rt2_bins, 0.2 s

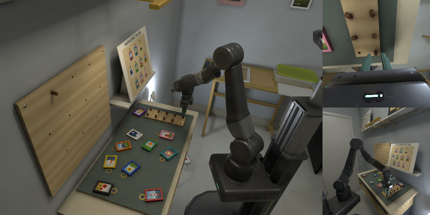R 284 -407 71, 0 1 -100, -37 -93 -1, 29. Base. Camera 574 741 953, -10 -80 -59, -100 8 6

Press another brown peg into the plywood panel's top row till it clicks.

0 127 128 127 128 128 128 187 128 128 128
